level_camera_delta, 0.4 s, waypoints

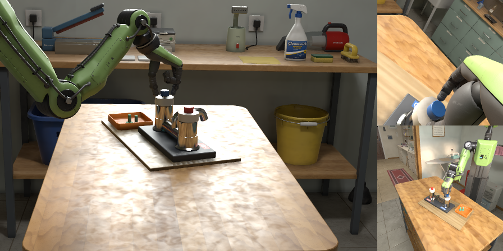R -51 406 1697, -1 100 2, 88 0 47, 22, tips 16 21 124, 15 73 126, 6 43 71, -10 41 63. Base. Camera 547, 1 28 96, 100 -4 0

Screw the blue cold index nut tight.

R503500502499499500501t499499500i500500500m500500503r500499503 B500500500
